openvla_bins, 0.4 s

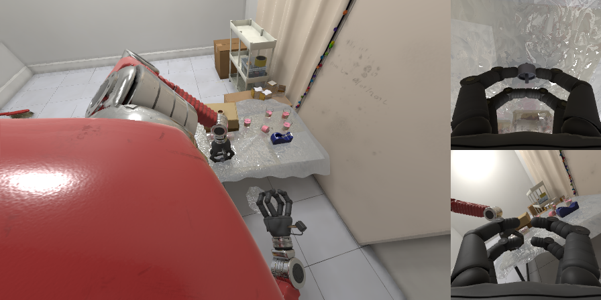R 171 145 554, -5 -89 46, 85 20 49, 15, tips 18 -16 131, 18 15 131, -18 15 130, -18 -15 130. L -19 44 825, 2 63 78, -97 21 -14, 21, tips 18 19 130, 18 -18 131, -18 -6 127, -18 6 127. Camera 696, 0 -59 -81

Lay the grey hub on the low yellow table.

128 128 128 128 128 128 30 128 128 128 128 128 128 128 128 128 128 128 128 128 127 127 128 128 128 13 128 129 128 128 126 129 128 128 128 128 128 128
